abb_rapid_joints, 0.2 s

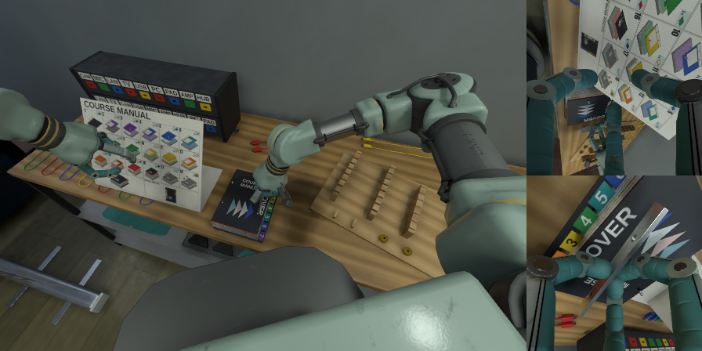R joints 87 35 -113 113 89 -62 28, 455 -90 86, 11 26 -96, 28 92 28, 3, tips 0 -11 132, 7 5 132, -7 5 132. L joints 83 58 -80 105 -115 80 36, 546 254 234, 30 -33 -89, 94 25 23, 40, tips 0 28 147, 24 -14 146, -24 -14 146. Torso joints 425. Base. Head -13 52. Camera 100 -16 652, 60 -14 -79, -23 -97 0
T_ROB_R: MoveAbsJ [87.0,34.6,-112.6,113.0,89.0,-62.1,27.7], vmax, fine, tool0;
T_ROB_R: g_MoveTo 2.8;
T_ROB_R: Set_thumb [0.0,-11.3,132.1];
T_ROB_R: Set_index [6.8,5.0,131.9];
T_ROB_R: Set_middle [-7.1,4.6,131.9];
T_ROB_L: MoveAbsJ [82.5,58.4,-79.9,105.2,-115.0,79.9,35.7], vmax, fine, tool0;
T_ROB_L: g_MoveTo 40.0;
T_ROB_L: Set_thumb [0.0,28.1,146.7];
T_ROB_L: Set_index [24.2,-14.0,146.4];
T_ROB_L: Set_middle [-24.2,-14.0,146.4];
Set_torso [424.6];
Set_base [0.0,0.0,0.0];
Set_head [-13.1,52.1];

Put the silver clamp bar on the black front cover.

T_ROB_R: MoveAbsJ [85.0,27.7,-110.6,108.0,84.9,-60.8,43.1], vmax, fine, tool0;
T_ROB_R: g_MoveTo 0.0;
T_ROB_R: Set_thumb [0.0,-6.2,129.0];
T_ROB_R: Set_index [1.0,1.0,126.9];
T_ROB_R: Set_middle [-2.1,-0.3,127.9];
T_ROB_L: MoveAbsJ [82.6,58.5,-79.8,105.2,-115.0,80.0,35.7], vmax, fine, tool0;
T_ROB_L: g_MoveTo 40.5;
T_ROB_L: Set_index [24.3,-14.3,147.0];
T_ROB_L: Set_middle [-24.3,-14.3,147.0];
